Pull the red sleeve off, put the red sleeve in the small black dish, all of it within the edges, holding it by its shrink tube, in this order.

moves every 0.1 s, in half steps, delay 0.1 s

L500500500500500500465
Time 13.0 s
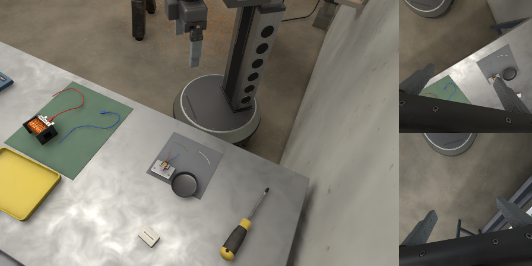C555 R447619476500600500533500406110e446535537 L499605380500600500533500406110e560519393

L498506494500498500500e499510491
L496514483500492500500e496524476
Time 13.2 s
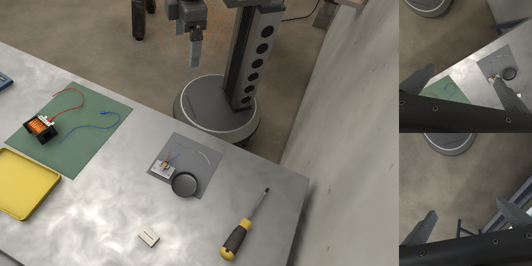C555 R447619476500600500533500406110e446535537 L499605379500600500533500406102e560520392

L493528468500484500500e490534466
L490540449500476500500
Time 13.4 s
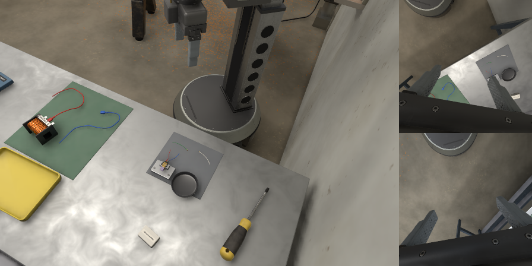C555 R447619476500600500533500406110e446535537 L498607377500600500537500407075e559523389

L487554437500470500500
L484562429500466500500
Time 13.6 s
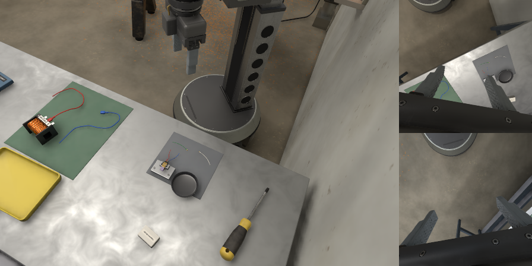C555 R447619476500600500533500406110e446535537 L497612371500600500546500411075e556526386

L485568426500464500500
L485572423500462500500
